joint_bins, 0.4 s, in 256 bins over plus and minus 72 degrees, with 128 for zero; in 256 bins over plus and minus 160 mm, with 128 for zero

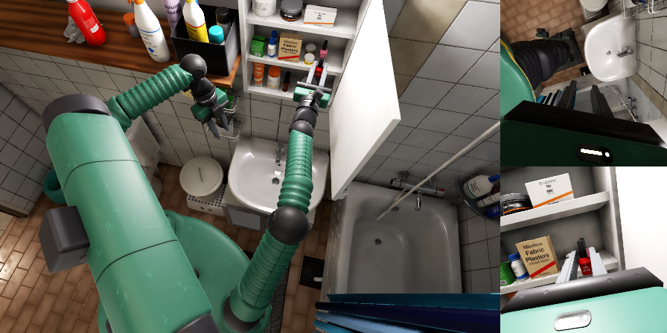R joints -2 39 26 73 4 -23 -21, 802 56 1598, 94 35 5, 35 -94 0, 25. L joints 71 30 89 85 -18 90 -82, 452 209 1493, 0 -23 -97, 99 -14 4, 32. Torso joints 933. Base. Camera 113 -209 2321, 32 28 -91, 62 -79 -2

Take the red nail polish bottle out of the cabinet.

141 120 139 163 108 106 143 0 115 133 123 128 113 130 110 74 128 128 128 128
